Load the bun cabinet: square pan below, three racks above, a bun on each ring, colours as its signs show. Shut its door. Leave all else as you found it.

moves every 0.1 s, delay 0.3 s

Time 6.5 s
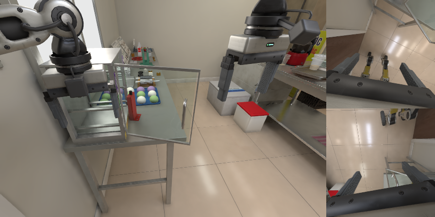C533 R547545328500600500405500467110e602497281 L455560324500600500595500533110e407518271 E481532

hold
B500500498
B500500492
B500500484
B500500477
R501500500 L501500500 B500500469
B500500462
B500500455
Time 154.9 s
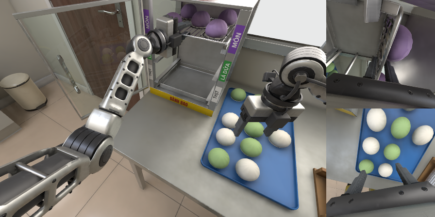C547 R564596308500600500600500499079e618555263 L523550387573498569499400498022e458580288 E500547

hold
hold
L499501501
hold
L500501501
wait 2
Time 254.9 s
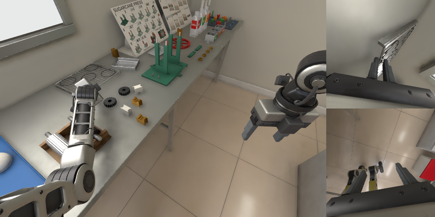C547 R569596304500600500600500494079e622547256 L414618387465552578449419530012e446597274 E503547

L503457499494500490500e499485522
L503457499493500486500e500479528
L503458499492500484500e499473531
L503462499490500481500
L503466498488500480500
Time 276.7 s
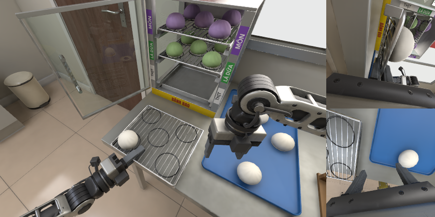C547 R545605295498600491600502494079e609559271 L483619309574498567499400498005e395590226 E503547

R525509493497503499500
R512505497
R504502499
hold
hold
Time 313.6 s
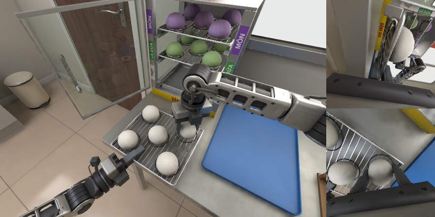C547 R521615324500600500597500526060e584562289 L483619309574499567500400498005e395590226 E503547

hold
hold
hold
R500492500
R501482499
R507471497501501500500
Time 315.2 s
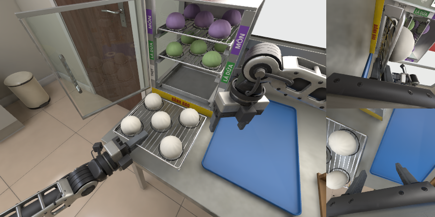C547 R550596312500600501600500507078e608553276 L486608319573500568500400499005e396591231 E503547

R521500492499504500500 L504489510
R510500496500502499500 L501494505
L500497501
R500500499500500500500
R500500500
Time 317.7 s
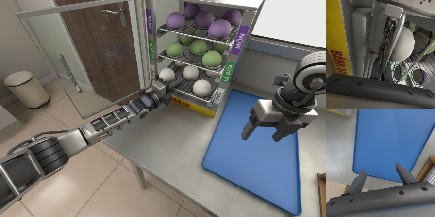C547 R569596304500600500600500494078e622548256 L519599376574496567498400497005e430586285 E503547

L506502510
L502503504500500501517
L500502501
hold
hold
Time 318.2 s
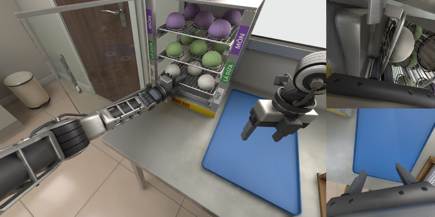C547 R569596304500600500600500494078e622548256 L525600385574498568499400498005e442578294 E503547

hold
hold
hold
hold
hold
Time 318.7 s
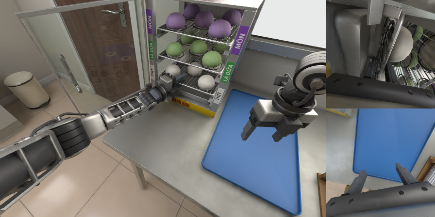C547 R569596304500600500600500494078e622548256 L525600386574498568499400498022e443578294 E503547

L500501500
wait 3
L495500495
L489500489
L480501482499500500500
L473501476
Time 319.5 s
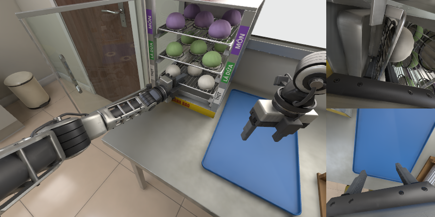C547 R569596304500600500600500494078e622548256 L525601386574498568499400498022e443578294 E503547

L467500471500501500500
L463500469501502500496
L458500468500503499500
L455500467500504499496
L453500466500504500500
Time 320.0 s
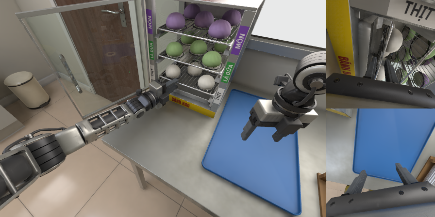C547 R569596304500600500600500494078e622548256 L513601375574499567500400499022e425585285 E503547

L453500466500505500497
L452500467500505500500
L452500467500505500500
L452500466500505499500e465473473
L452500466500505499496
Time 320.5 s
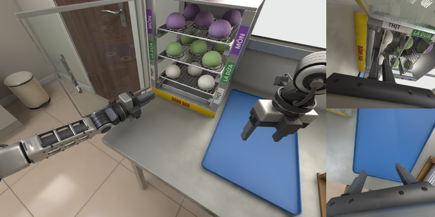C547 R569596304500600500600500494078e622548256 L488601357578499563500400499011e398579272 E503547

L451499467500505500500
L451500468500505500495
L450500471500505500500
L448500478499505500500
L446500488499506499500
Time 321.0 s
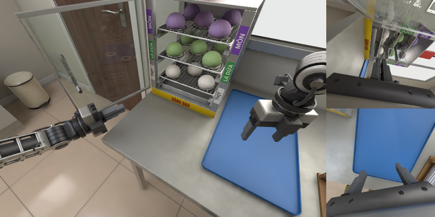C547 R569596304500600500600500494078e622548256 L461601339583499556500400499004e380564258 E503547

L444500497500507499500
L443501503500507500500
L443500507500506500500
L447500513499505500500
L454500520499504500500
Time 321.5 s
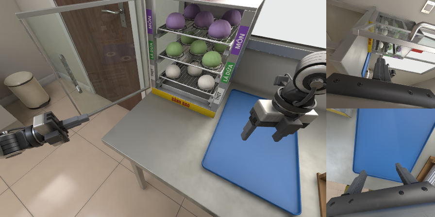C547 R569596304500600500600500494078e622548256 L433601329588500547500400500000e373552251 E503547

L470500529500503500500
L487500537
L508500537
L524500532
L532501527
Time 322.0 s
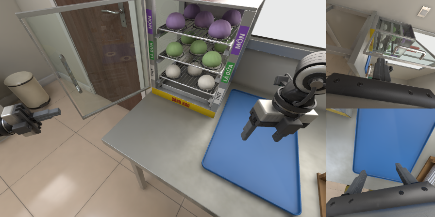C547 R569596304500600501600500494078e622548256 L407601338592500539500400500000e379559261 E503547

L533501523
L526500517500500500500
L517500511
L509500505
hold
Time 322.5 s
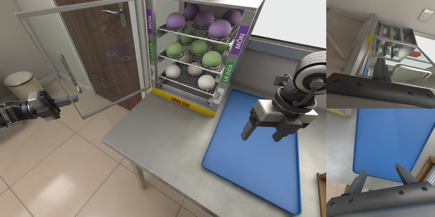C547 R569596304500600500600500494078e622548256 L419601354592500539500400500000e388565273 E503547

hold
hold
hold
L505500496
L511500490
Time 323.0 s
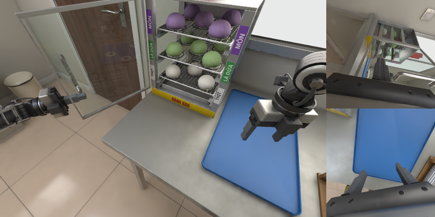C547 R569596304500600500600500494078e622548256 L424601357592500539500400500000e389565275 E503547

L518500482
L525500475
L529500470500499500500
L531500468
L533500469
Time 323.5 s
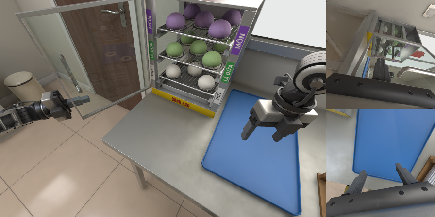C547 R569596304500600500600500494078e622548256 L430601351592500539500400500000e385564269 E503547

L535500471500500500500
L537500474
L538499477500499500500e498499495
L540499480
L541500482
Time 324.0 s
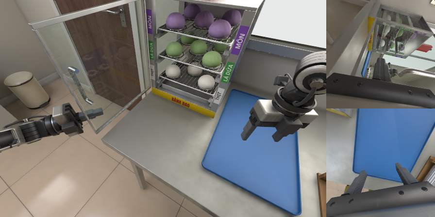C547 R569596304500600500600500494078e622548256 L448601335591500541500400500000e378559257 E503547

L542500485500500499500
L543500489
L544500493500499500500
L544500496
L544500499
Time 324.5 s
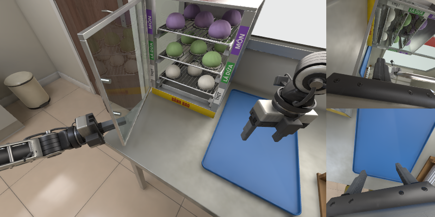C547 R569596304500600500600500494078e622548256 L470601325591500542500400500000e378563256 E503547

L544499503500499500500
L544500507
L543500509500499500500
L542500513
L541500516500499500500
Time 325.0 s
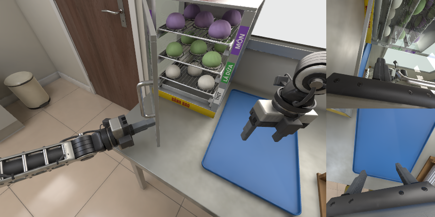C547 R569596304500600500600500494078e622548256 L495601324590500543500400500000e388576260 E503547

L539500519
L536500520
L531500520500499500500
L526500519
L522500518
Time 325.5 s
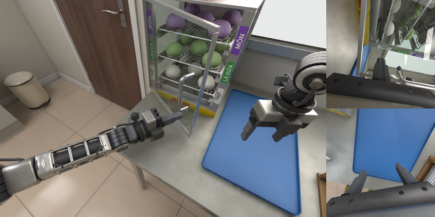C547 R569596304500600500600500494078e622548256 L517601333589500545500400500000e406588269 E503547

L519500518
L516500516500499501500
L514500514
L512500513500499500500
L510500512
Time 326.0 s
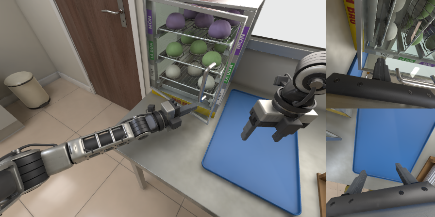C547 R569596304500600500600500494078e622548256 L531601343589500545500400500000e421589279 E503547

L508500510
L506500509
L505500507
L503500505
L502500502
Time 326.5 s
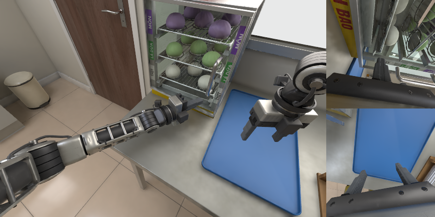C547 R569596304500600500600500494078e622548256 L536601349589500546500400500000e428587284 E503547

hold
hold
hold
L495499498
L490497495500500500510
L484492492501500502506
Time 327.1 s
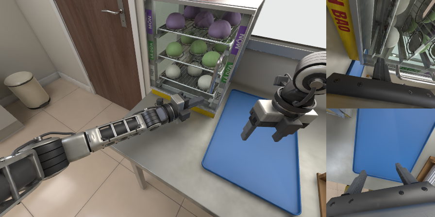C547 R569596304500600500600500494078e622548256 L538601351589500546500400500000e431586286 E503547

L479486490503500504505
L477476489507500507500
L478467490510500511519
L480457492513500515500
L483451494516500519511
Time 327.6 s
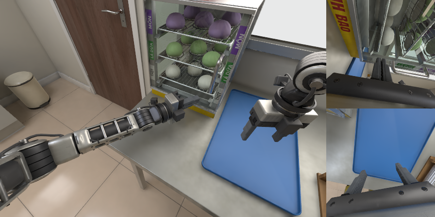C547 R569596304500600500600500494078e622548256 L531597348588502547503400498002e422585283 E503547

L485448496517500520500e476450521
L485447497518500520514e480443521
L487447500517500520500e485439519
L490447502516499519514e491436516
L494446506516500519500e498435513
